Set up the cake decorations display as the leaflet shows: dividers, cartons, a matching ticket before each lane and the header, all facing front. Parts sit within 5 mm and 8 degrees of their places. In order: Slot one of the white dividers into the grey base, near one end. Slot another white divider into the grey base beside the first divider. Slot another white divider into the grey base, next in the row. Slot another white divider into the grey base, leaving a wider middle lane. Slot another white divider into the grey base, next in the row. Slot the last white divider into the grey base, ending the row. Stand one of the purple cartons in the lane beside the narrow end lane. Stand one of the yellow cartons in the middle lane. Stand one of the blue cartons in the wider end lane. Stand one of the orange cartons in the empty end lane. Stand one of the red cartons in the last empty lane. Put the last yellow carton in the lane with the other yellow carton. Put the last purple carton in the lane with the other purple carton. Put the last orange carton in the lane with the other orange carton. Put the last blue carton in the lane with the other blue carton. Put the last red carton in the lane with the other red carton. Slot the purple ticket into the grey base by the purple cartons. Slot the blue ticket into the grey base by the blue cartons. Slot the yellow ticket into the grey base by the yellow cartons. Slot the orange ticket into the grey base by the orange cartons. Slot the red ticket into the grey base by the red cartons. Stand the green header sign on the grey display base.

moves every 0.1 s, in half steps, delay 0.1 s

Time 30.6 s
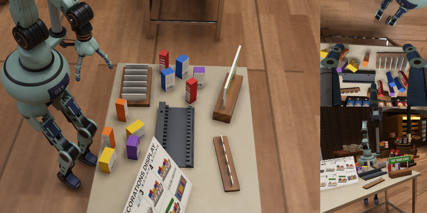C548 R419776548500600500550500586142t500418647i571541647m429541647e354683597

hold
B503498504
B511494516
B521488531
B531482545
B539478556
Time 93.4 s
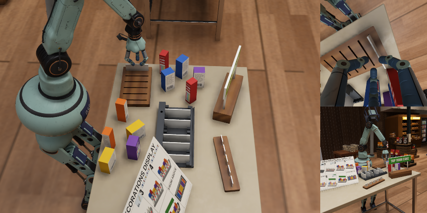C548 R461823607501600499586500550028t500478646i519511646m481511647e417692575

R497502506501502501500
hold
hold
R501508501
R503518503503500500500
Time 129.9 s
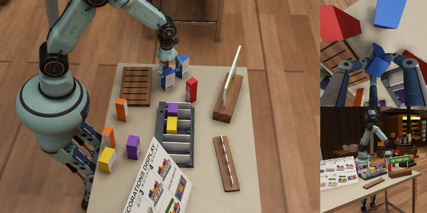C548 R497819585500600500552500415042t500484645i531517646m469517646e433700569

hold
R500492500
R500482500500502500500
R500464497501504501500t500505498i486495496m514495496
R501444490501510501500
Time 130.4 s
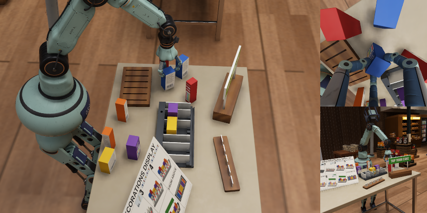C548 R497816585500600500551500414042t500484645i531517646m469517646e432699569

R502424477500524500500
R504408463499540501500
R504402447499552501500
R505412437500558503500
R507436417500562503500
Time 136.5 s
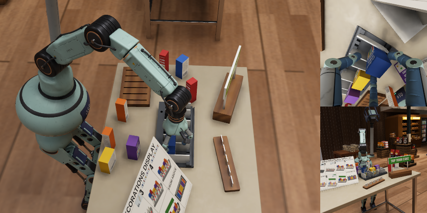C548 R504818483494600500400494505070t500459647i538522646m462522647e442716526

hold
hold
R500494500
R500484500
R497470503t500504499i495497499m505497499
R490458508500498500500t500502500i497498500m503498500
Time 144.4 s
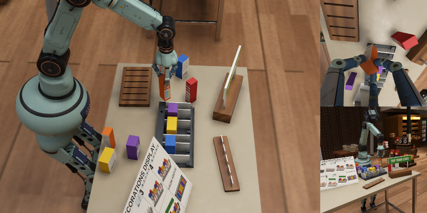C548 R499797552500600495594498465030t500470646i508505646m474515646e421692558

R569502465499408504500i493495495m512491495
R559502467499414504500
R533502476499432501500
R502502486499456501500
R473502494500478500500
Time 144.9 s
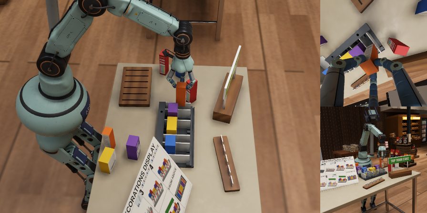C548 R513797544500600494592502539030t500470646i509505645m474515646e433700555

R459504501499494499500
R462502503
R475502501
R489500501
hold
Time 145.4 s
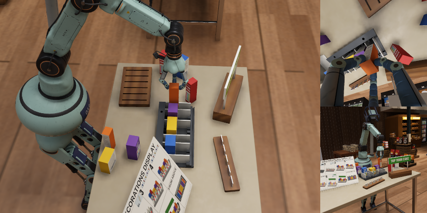C548 R505798543501600493590502544030t500470646i509505645m474515646e428696556

Rt500510496i494495496m511491495
hold
hold
R501504501500498500500
R501506501500496500500t500507498i498498499m508493497
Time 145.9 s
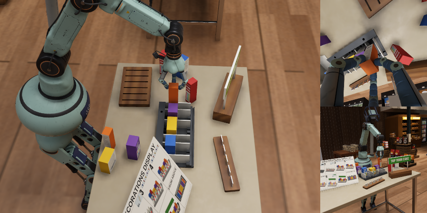C548 R505798544501600493590502544031t500470646i509504646m474514646e427696556

R501512501500496500500
R501516501
R500516500t500508498
R500512500
hold
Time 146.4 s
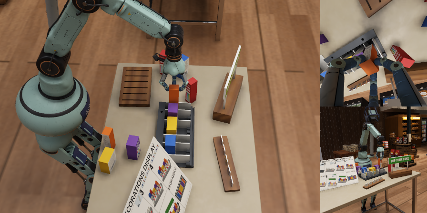C548 R505801544501600493589502546031t500470646i510505646m474515646e429697556

Rt500509497i495497497
Rt500510497i494497497m509491496
Ri493496496m510490495
hold
R499498499
R499490499m510490496
R500484500t500509497i496497498m508491497
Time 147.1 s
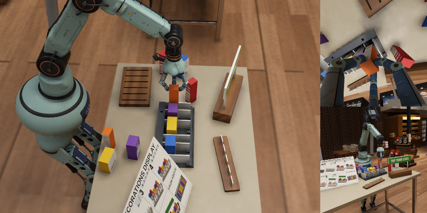C548 R505801544501600493589502546031t500470646i509504646m475515646e428697556

R500482500t500508497i498499499m507493497
hold
R500496500
Rm507492497
hold
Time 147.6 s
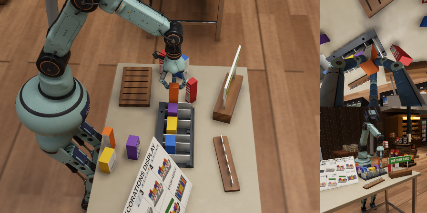C548 R505798544501600493589502546031t500470646i510505646m474515646e427696556

hold
R500502500504500498500
R501504499505500497500
R500510497505500497500
R500514497504502498500
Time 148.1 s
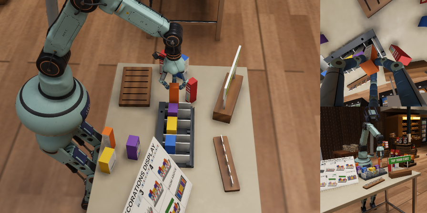C548 R505799544502600496589500546031t500470646i510505646m474515646e427696555

R500516500503502500500
R500514500
hold
R500502500
hold
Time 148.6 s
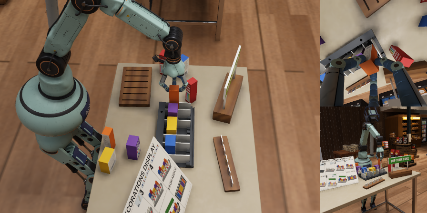C548 R505802544503600498589499546031t500470646i510505646m474515646e428697555

hold
R500508500
R500518500
R500530500
R499538501
R497536500501500499500
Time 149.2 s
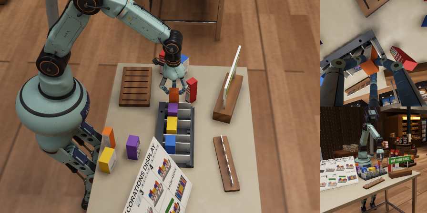C548 R505807544503600498589499546031t500470646i510505646m474515646e430698555

R494530500
R494522500
R497516500
R499512501
R500508500
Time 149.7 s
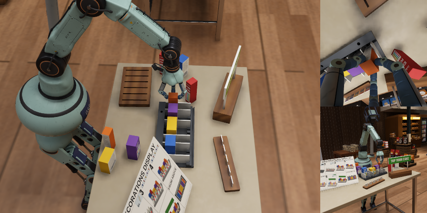C548 R504814544503600498589498546031t500470646i510505646m474515646e433700554

hold
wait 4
Rt500504499i499499500m504496499
Rt500501500i499500500m501500500
Rt500498500i502501500m498501500
Rt500496500i504502500m496502500
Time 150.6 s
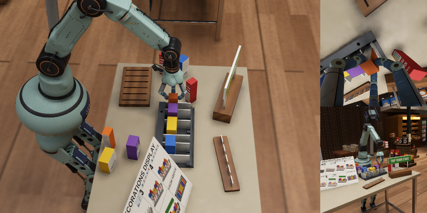C548 R504814544503600498589498546033t500470646i510506646m474516647e433700554

Rt500491500i513508500m493503500
Rt500491500i520512500m492503500
Rt500496500m496502500
Rt500503500m501499500
hold
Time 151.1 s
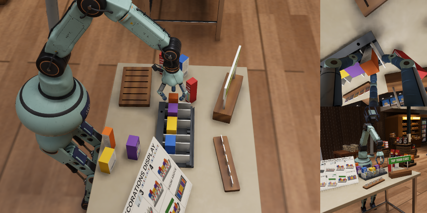C548 R504815544503600498589498546058t500461646i528516646m466519647e433700554

hold
hold
hold
R500492500
R499482501500498500500t500496500i503502500m498502500
R499466504500494500500
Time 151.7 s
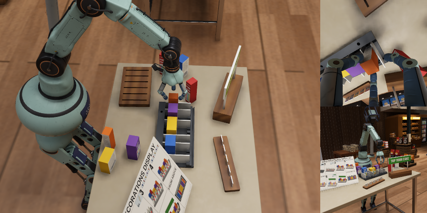C548 R504813544503600498589498546055t500465646i531518646m469518647e433700554

R499456513500486500500
R495462536500466503500
R492474560500442503500m499500500
R490490580499422501500
R488498591499410501500
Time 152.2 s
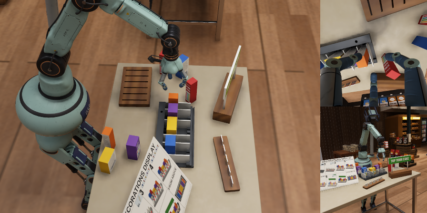C548 R503804554503600499568499573062t500461646i534520646m467520647e428696557

R488502597499404501500
R488502597500404503500
R487502598500402503500
R487504596500404503500
R487504596500404503500
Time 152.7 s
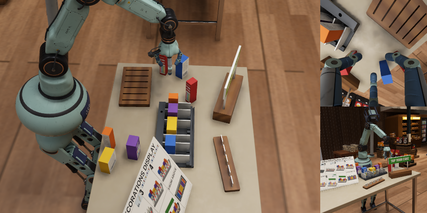C548 R499805581502600499483501599062t500461646i534520646m466519647e426696566

R488502597501404501500
R487502593501408501500
R488502586501414501500
R492502566501434501500
R495500541501458501500
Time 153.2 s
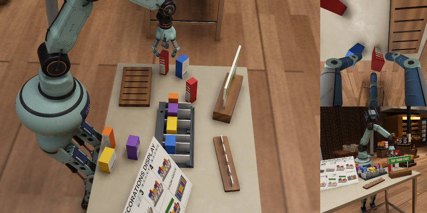C548 R496805606500600499414501551062t500461646i534520646m466519647e428698575

R497500519503480500500
hold
R500500500
hold
hold
R503508500
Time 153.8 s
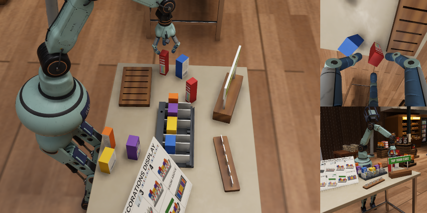C548 R495806610500600500408500539062t500461646i534520646m466519647e428698577

R503518500499500501500
R503528500
R501534501
R500530500
R500518500
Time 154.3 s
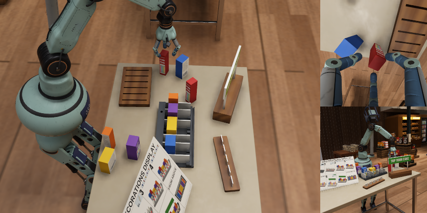C548 R496812610499600500408500539062t500461646i534520646m466519647e432701578

R500508500
hold
hold
Rt500504500i496498500m504498500
hold
Rm504498500
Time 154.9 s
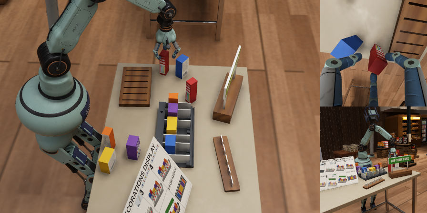C548 R496814610500600500408500539059t500463646i533519646m468519647e432701579

Rt500504500i497498500m504497500
Ri497498500m504497500
Rt500504500i497498500m504497500
Rt500504500i497498500m504498500
Ri497498501m502500500
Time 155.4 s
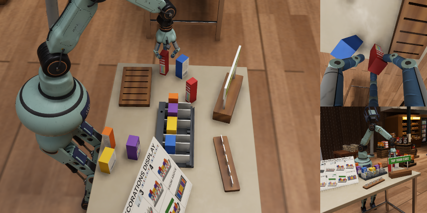C548 R496814610500600500408500539048t500468646i528516646m473515647e432701579

Rt500504501i501501501m500501500
Rt500503501i501501500
Rt500504501
Rt500505500
Rt500506500
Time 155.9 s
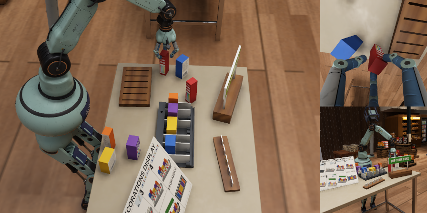C548 R496814610500600500408500539045t500474647i529517647m473516647e432701579

Rt500506500
Rt500506500
Rt500506500
Rt500506500
Rt500506500
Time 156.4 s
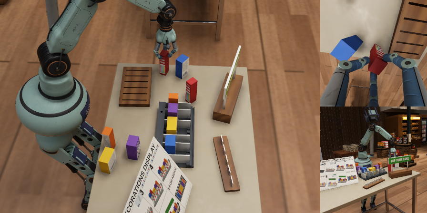C548 R496814610500600500408500539039t500483647i529517647m473516647e432701579

Rt500506500
Rt500506500
Rt500506500
Rt500506500
Rt500502498i498499499m503498499
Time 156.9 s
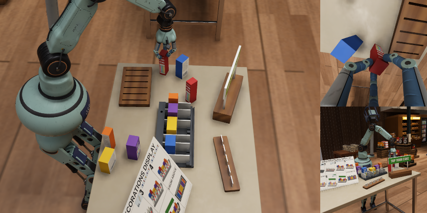C548 R496814610500600500408500539033t500491647i529517647m473516647e432701579

Rt500504497i493496498m507496498
hold
Ri493496498m507496498
Rt500504498i492496498m508496497
Rt500505498
Rt500505497m509496497
R500498500i491496497
R500492500
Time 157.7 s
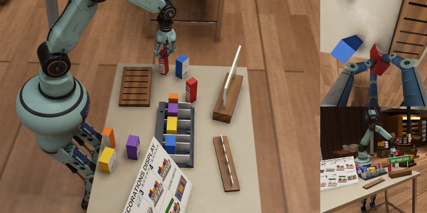C548 R496814610500600500408500539028t500494645i527515646m475514646e432701579

R501484499
R501468496500506500500i490496497m510495497
R502448489500516500500
R504434471499536499500t500506497i489495496m511495496
R506426454499560499500i488494496m512495496
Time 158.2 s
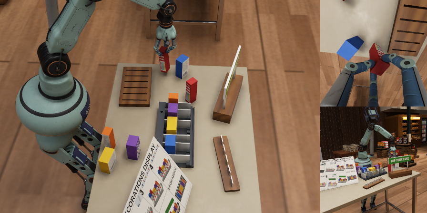C548 R496805608500600500412500548028t500494645i527515646m475514646e427697575

R510422441500578500500
R513420431499588501500
R513420428497592500500m512495495
R512424427499594499500
R511436421499594499500
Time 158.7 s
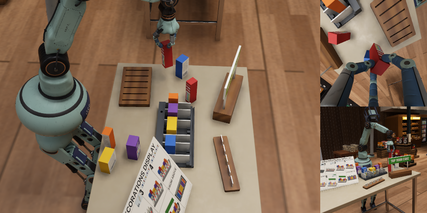C548 R499783590501600499471501596027t500495645i527515646m475514646e419692567

R515452414499594499500
R518474406499592499500
R519490398497594497500
R517498394497594497500
R517500394499594499500
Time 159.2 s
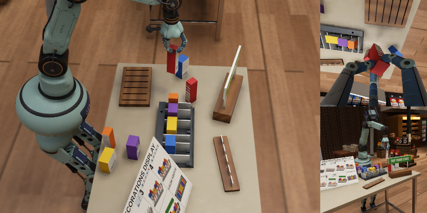C548 R503774564501600498557501582027t500495645i527515646m475514646e419691560

R518500393499596499500
R520500394497594497500
R520500391497594495500
R517500391498594496500
R515500393498594496500
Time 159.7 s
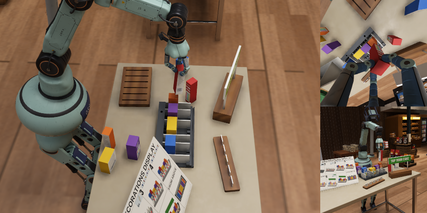C548 R508774538501600497599499514027t500495645i527515646m475514646e423694554

R518500393498594496500
R520500394498594496500
R517504397498594496500
R514522416497594495500
R511544437497594495500
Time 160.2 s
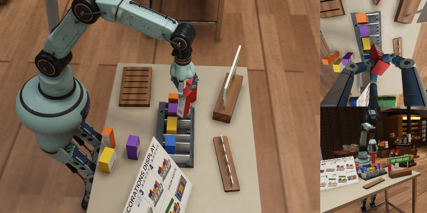C548 R513775506501600496566496425027t500495645i527515646m475514646e433702541

R504568466498590493500
R497580489498582493500t500505498i487495496
R482568500498560496500
R469546502500538497500
R458524502500520497500
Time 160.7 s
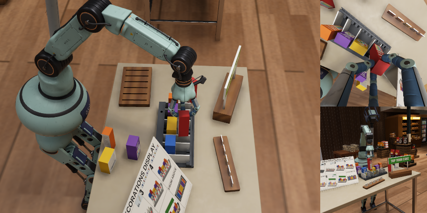C548 R512792499502600494504494400027t500495645i527515646m475514646e436705538

R455508502
R462504503
R476502503
R490500502
R497500500
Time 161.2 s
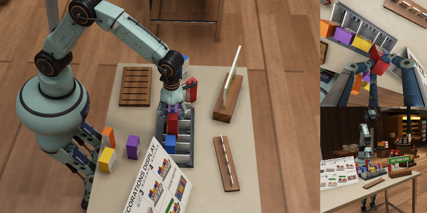C548 R502795500503600494495494400027t500495645i527515646m475514646e429700540

hold
hold
R501502499499500501500
R503506500
R501514501499500501500
R500518500499500501500
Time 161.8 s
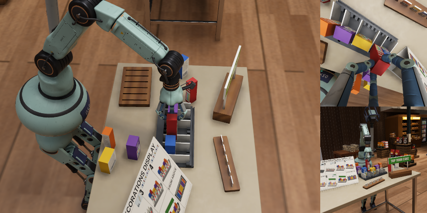C548 R502796500502600493495493400027t500495645i527515646m475514646e430700540

R500516500
R500512500
R500506500
hold
hold
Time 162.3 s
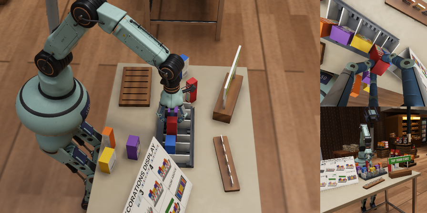C548 R502800500501600493495493400027t500495645i527515646m475514646e431701540

R500508500
R500518500
R500530500
R499538501
R497536500
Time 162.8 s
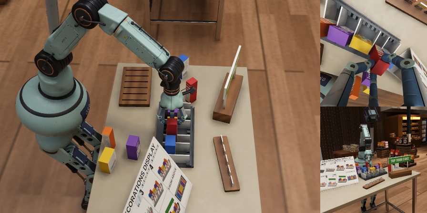C548 R502804500501600493495493400027t500495645i527515646m475514646e432702539

R496530502
R496524502
R497516500
R499510499
R499508499
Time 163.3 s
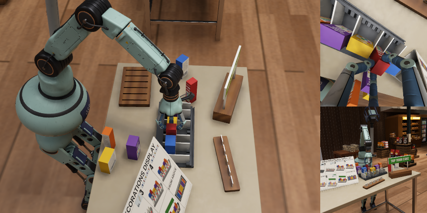C548 R502812500501600493495493400027t500495645i527515646m475514646e435704538

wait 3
Rt500502499i493498498m506498498
Rt500499500i499500500m501500500
Rt500498500i502501500m498501500
Rt500496500i504502500m497502500
Rt500483500i509506500m491506500
Rt500473501i514509500m486509500
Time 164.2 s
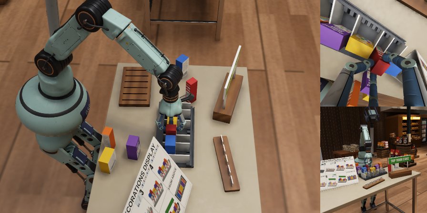C548 R501812500501600493495493400033t500491645i530516646m473515646e435704538

Rt500476501i509506501m491506501
Ri502502500m498502500
Ri495498500m505498500
Ri492496500m507496500
Ri492496500m505497500
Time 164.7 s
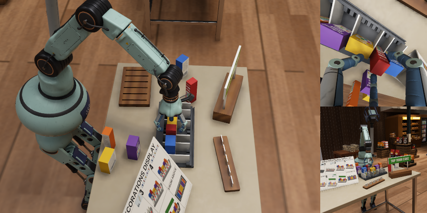C548 R501812500501600493495493400064t500465647i538522646m464521646e435704538

hold
hold
Ri499499500
hold
hold
R500492500
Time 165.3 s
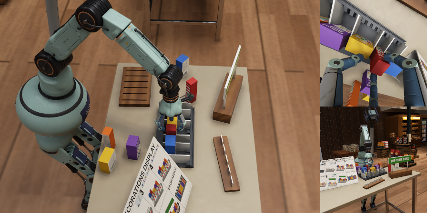C548 R501812500501600493495493400055t500465647i531518647m469518646e435704538

R500484500t500494500i505503500m495503500
R496468499499504499500t500482500i515509500m485509500
R490456496499512499500t500479500i518510500m482510500
R471460490501532496500i514508500
R452472481502552491500
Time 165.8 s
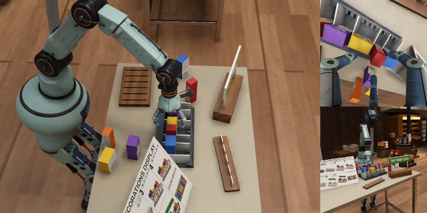C548 R498804499502600492483493402092t500445647i546527647m454527647e430700539

R436484472502572489500
R425494470504586487500
R420500469505590486500
R420500469506590484500
R420500469509592484500
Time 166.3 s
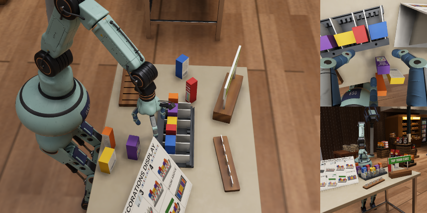C548 R481802492509599492423502436097t500443647i549528647m451528646e418693541

R420500469511590485500
R420500469512590487500
R420502469513590485500
R420510469516592485500
R423518472516590485500
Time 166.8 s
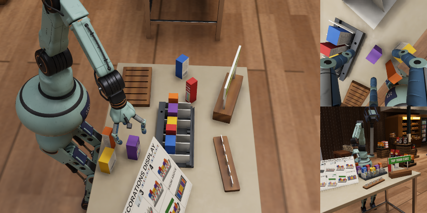C548 R459802483518598492404519519097t500443647i549528647m451528646e406688542

R426530471518590486500
R431538473519588488500
R433544472520588486500
R439540475519578488500
R452530481516560491500
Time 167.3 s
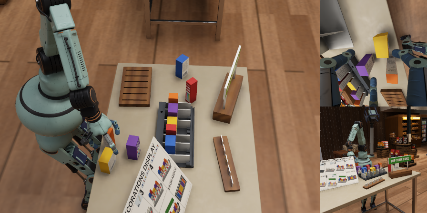C548 R440812475526596492455519587097t500443647i549528647m451528646e402688537

R470520489511538494500
R484510497504518498500
R497502500500504500500
hold
hold
